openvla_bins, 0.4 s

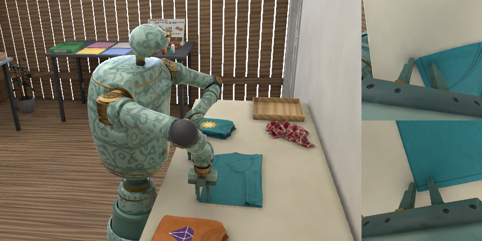R 90 312 1547, 3 92 39, 98 5 -19, 28. L 66 181 1849, 2 92 40, 98 6 -19, 35. Base. Camera 919, -3 -92 -40

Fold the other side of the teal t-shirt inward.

128 128 128 128 128 128 65 128 130 129 128 128 128 72 128 128 128
